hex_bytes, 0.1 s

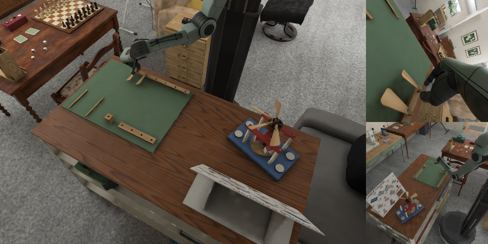R -248 904 994, 20 91 36, -87 0 49, 8, tips 20 37 149, 21 76 151, 8 52 90, -13 49 79. Base. Camera 1851, 2 82 57, 100 -2 0

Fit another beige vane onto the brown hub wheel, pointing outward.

820808853800800800ED4800800800800800800800800800800800800800800800
